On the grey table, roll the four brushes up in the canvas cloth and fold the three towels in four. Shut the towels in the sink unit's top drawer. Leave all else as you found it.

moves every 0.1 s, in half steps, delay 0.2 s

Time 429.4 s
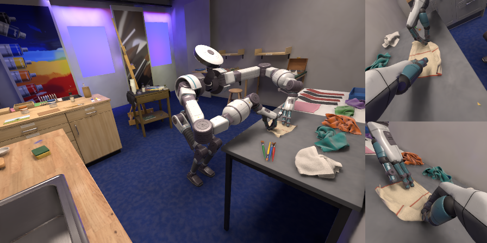C524 R647647517513598511582495443000t521553653i530566655m506561655e523617462 L699647553513597521547476585035t573372592i538323619m506310625e698569672

R475502514
R475502516t501509497i499493498m500497498
R475502516t502510497m500496498
R475502516t502512496i499491497
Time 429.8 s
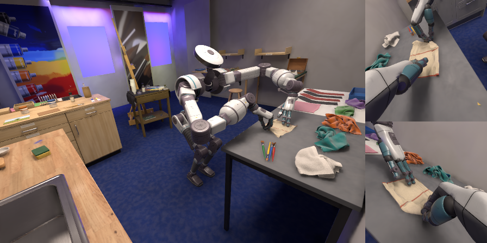C524 R642647520513598511582495443000t521553653i530566655m506561655e520617461 L699647553513597521547476585035t573372592i538323619m506310625e698569672

R477502516t502514495i500490496m500495497
R477502516t502515494i500489495
R477502516t503516494i500489495m500494497e492496499
R477500518
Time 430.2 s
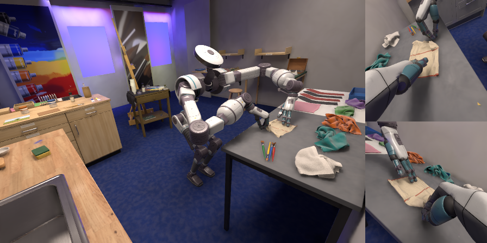C524 R637647523513598511582495443000t521554653i530565655m506561654e517618461 L699647553513597521547476585035t573372592i538323619m506310625e698569672

R479500518t501503499i499496499m501502500
R481502519t501500500i499499500m501503500
R485502515t500498500i500499500m500503500
R489502511t500500499m500501500
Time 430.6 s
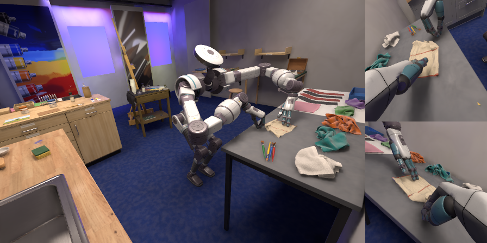C524 R632647527513598511582495443000t521553653i530566655m506562654e516617461 L699647553513597521547476585035t573372592i538323619m506310625e698568672

R493502508i500498499
Rt501503499i500498499m500499500
R500502502
hold
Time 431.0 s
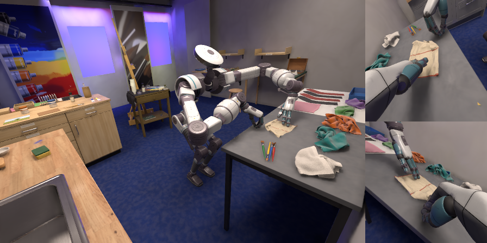C524 R630647529513598511582496443000t520552652i531566655m506564654e516618461 L699647553513597521547476585035t573372592i538323619m506310625e698568672

hold
R500494500500498500500i499498499
R498484498500496498500
R501470492500492496500
R503462488502490496500e481472489
R509466481502486494500
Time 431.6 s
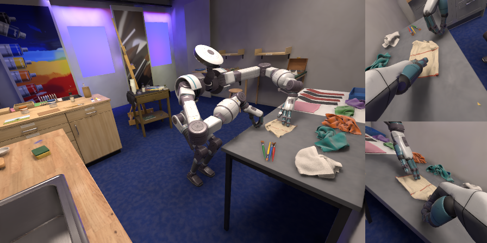C524 R630645529514598512583495445000t520552652i530566655m506564654e515617461 L699647553513597521547476585035t573372592i538323619m506310625e698568672

R518478473501482492500
R531488464501478490500
R539494455501478490500
R546500453501480492500
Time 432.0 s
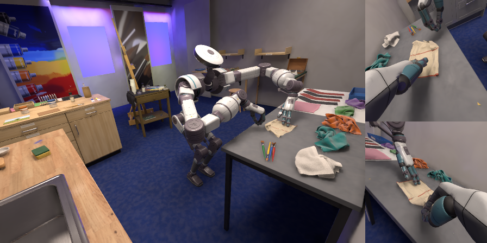C524 R632639525516598514588492453000t520552652i530566655m506564654e511613459 L699647553513597521547476585035t573372592i538323619m506310625e698568672

R546502453501480492500e486494497
R541508461501482492500e492498499
R534518468501486492500e492506501
R521532483
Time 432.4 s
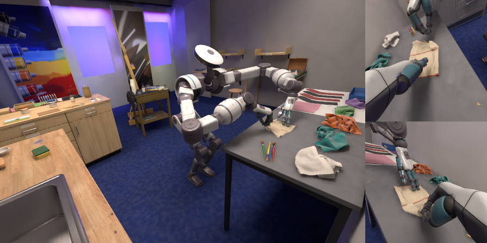C524 R642639515519597517594487469000t520552652i530566655m506564654e507612459 L699647553513597521547476585035t573372592i538323619m506310625e698569672

R509540493500498498500
R502536498
R500524498m500497499
R500512500t501508497i500494498m501494498
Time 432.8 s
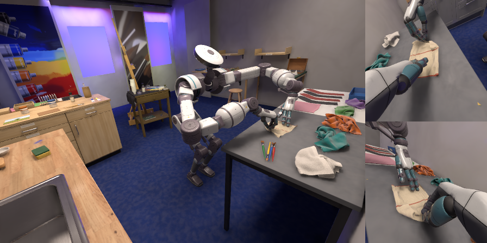C524 R646645513520596518595485473000t520552652i530566655m506564654e506616460 L699647553513597521547476585035t573372592i538323619m506310625e698568672

R500506500t502515495i500490496m501493497
Rm501494498
Rt502513496i499491497m500495498
R500502500t502515495i498490496
